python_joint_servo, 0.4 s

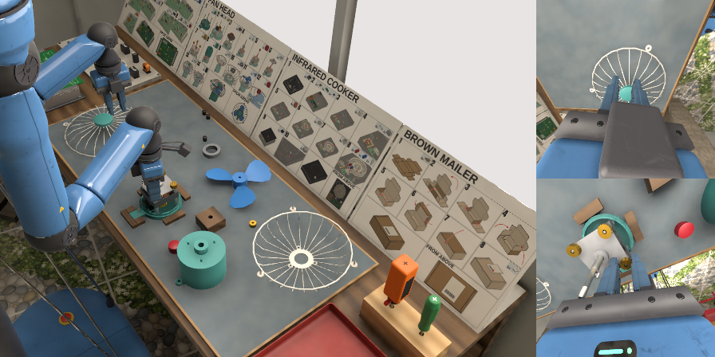R joints -26 -8 110 0 -102 -136, 354 -80 102, 0 0 -100, -31 -95 0, 23. L joints 2 -1 112 0 -110 -100, 420 228 149, 0 0 -100, -99 14 0, 24. Torso joints 775. Base. Camera -72 -1022 1131, 46 55 -70, 78 -62 3
right.servo_j([-0.461, -0.136, 1.919, 0.002, -1.785, -2.370])
right.gripper.move(0.023)
left.servo_j([0.039, -0.021, 1.951, 0.003, -1.927, -1.746])
left.gripper.move(0.024)
torso.move(0.775)
base.move(0.000, 0.000, 0.000)

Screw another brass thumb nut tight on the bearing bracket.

right.servo_j([-0.461, -0.136, 1.919, 0.001, -1.787, -2.665])
right.gripper.move(0.000)
